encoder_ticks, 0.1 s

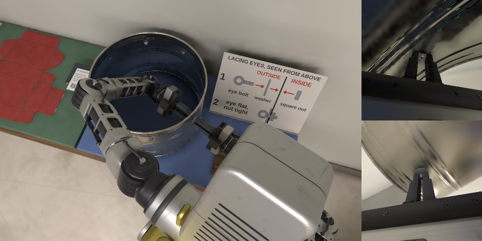R joints 52 6 -92 82 8 15 -17, 346 248 204, -1 100 1, -48 0 -88, 6. L joints 64 75 -107 82 4 83 -5, 346 286 205, 1 -100 -1, 61 0 79, 15. Torso joints 476. Base. Camera -7 46 1117, 32 25 -91, 64 -77 1
2641,2119,1001,2984,2137,2218,1852,6,2774,2902,833,2980,2097,2995,1986,15,476,0,0,2048

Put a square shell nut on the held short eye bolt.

2672,2117,962,2987,2277,2216,2059,0,2737,2907,882,2984,2084,2990,1735,0,476,0,0,2048
